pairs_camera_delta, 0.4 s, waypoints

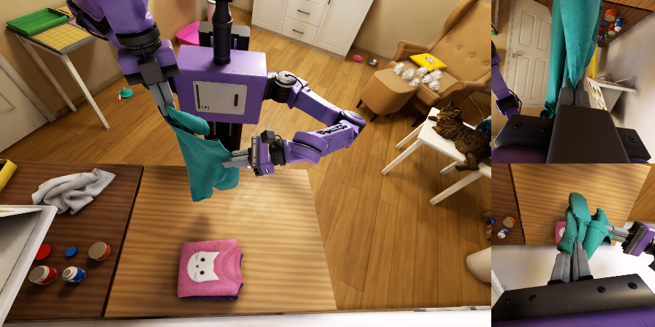R -169 -123 480, 8 66 75, 95 -29 15, 7. L -48 -8 595, -95 15 27, -3 83 -55, 7. Base. Camera 883, 10 -56 -82

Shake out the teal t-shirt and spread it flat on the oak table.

R: position x=+0 y=+5 z=-1 rotation rx=+1.9 ry=+14.6 rz=+14.0 grip=+1 | L: position x=+36 y=-16 z=-15 rotation rx=-1.2 ry=+4.3 rz=-7.7 grip=-1 | base forward=+0 left=+0 turn_left=+0.0
